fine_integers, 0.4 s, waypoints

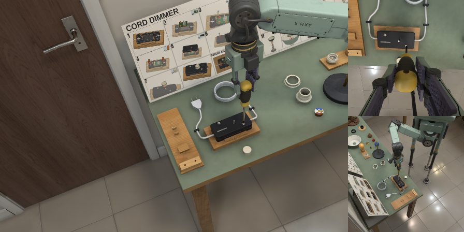R 598 -232 239, -4 4 -100, -69 -72 0, 31. Base. Camera 437 365 966, 35 -48 -80, -91 -40 -15
59833,-23152,23935,-28875,11655,842,3075,0,0,0

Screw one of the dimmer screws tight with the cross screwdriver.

59405,-23341,23229,-20210,23288,722,0,5,-3,0
